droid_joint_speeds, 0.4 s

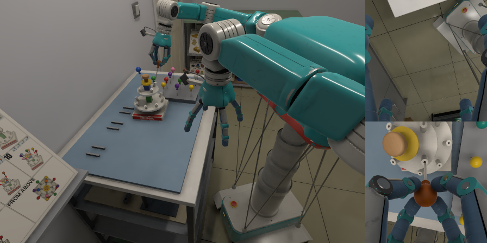R joints 67 76 -47 101 -91 87 21, 507 -360 1097, 29 10 -95, -90 -31 -30, 20, tips 0 -17 122, 16 0 122, 0 16 122, -17 0 122. L joints 98 48 -70 100 -74 96 -16, 430 128 1125, 0 0 -100, 0 -100 0, 126, tips 0 73 123, 73 0 123, 0 -73 123, -73 0 123. Torso joints 480. Base. Camera 593 505 1473, -16 -75 -64, -97 24 -4

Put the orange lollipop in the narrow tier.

[-0.01, -0.01, -0.02, 0.00, -0.03, -0.01, 0.00, 0.96, 0.000, 0.000, 0.000, 0.000, 0.000, 0.000, 0.000, 0.000, 0.000, -0.003, -0.001, 0.001, 0.00, 0.00, 0.00, 0.00, 0.00, 0.00, 0.00, 0.00, 0.000, 0.000, 0.000, 0.000, 0.000, 0.000, 0.000, 0.000, 0.000, 0.000, 0.000, 0.000, 0.000, 0.000, 0.000, 0.000]
